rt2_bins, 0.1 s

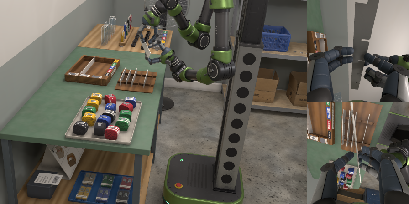R 408 50 243, 13 3 -99, -94 -31 -13, 18, tips 0 -18 146, 12 17 147, -12 17 147. L 402 97 206, 93 24 27, -26 -6 96, 21, tips 0 21 129, 12 -17 130, -12 -17 131. Base. Camera 158 1987 845, 9 -89 -44, -99 -13 7

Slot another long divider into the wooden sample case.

0 129 128 124 128 128 128 219 128 128 128 128 128 128 128 128 128 128 128 128 128 128 128 242 128 128 128 128 128 128 128 128 128 128 128 128
